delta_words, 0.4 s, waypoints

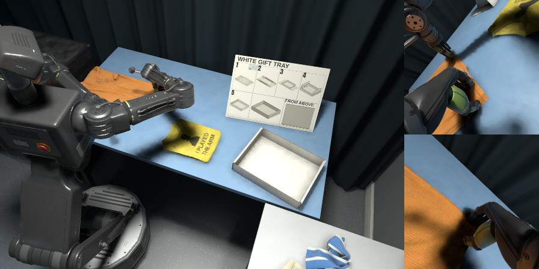R -209 1074 1175, 0 100 -1, 29 0 96, 37, tips 15 21 124, 21 73 125, 4 73 125, -12 73 121, -27 76 109. L -354 1071 938, 0 100 0, -72 1 -70, 37, tips 15 -21 124, 21 -73 125, 4 -73 125, -12 -73 122, -27 -75 109. Base. Camera 1892, 1 78 63, 100 -1 0

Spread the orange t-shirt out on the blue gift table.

R down 3t500500500i500500501m500499500r500499500l500500500 L down 6 near 1 tipaway 0 open 1m500501500r500500500l500500500 B500500500
